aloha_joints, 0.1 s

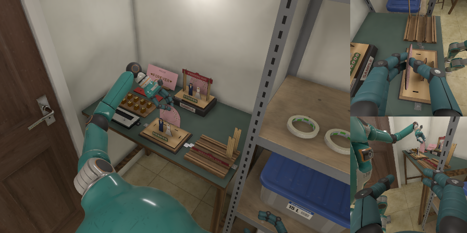R joints 15 21 49 134 -58 96 -138, 299 -238 112, 26 96 -9, 97 -26 3, 60, tips 0 -39 145, 12 38 146, -12 38 146. L joints 77 65 -8 67 106 -101 22, 603 311 147, 10 -74 -67, -99 -8 -7, 0, tips 0 7 145, 12 -7 147, -12 -7 146. Torso joints 355. Base. Camera -193 -252 951, 62 41 -66, 55 -83 0
[1.350, 1.136, -0.139, 1.164, 1.850, -1.759, 0.387, 0.00, 0.000, 0.007, 0.145, 0.012, -0.007, 0.147, -0.012, -0.007, 0.146, 0.260, 0.371, 0.858, 2.346, -1.010, 1.670, -2.411, 0.48, 0.000, -0.039, 0.145, 0.012, 0.038, 0.146, -0.012, 0.038, 0.146, 0.355, 0.000, 0.000, 0.000]

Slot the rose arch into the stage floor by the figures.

[1.340, 1.134, -0.138, 1.167, 1.847, -1.753, 0.382, 0.00, 0.000, -0.022, 0.126, 0.012, 0.019, 0.132, -0.012, 0.016, 0.133, 0.260, 0.371, 0.859, 2.346, -1.010, 1.670, -2.412, 0.48, 0.000, -0.039, 0.145, 0.012, 0.038, 0.146, -0.012, 0.038, 0.146, 0.355, 0.000, 0.000, 0.000]
